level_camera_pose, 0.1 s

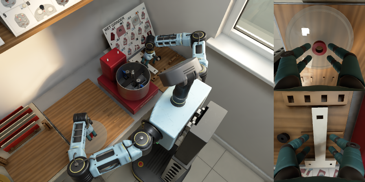R 98 1248 1004, 1 100 0, -70 0 -71, 50, tips 19 -33 131, 19 33 131, -19 33 131, -19 -33 131. L -283 1254 458, 0 100 0, -72 0 70, 42, tips 19 29 131, 19 -29 131, -19 -29 131, -19 29 131. Base. Camera 1311, 1 85 52, 100 -1 0
R524812501501600500430500429050t500500500i500500500m500500500r500500500 L429813364500600500428500570042t500500500i500500500m500500500r500500500 B500500500

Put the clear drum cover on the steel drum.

R525812501501600500430500429050r500499500 L429819364500600500428500570033t500497500i500503500m500503500r500497500
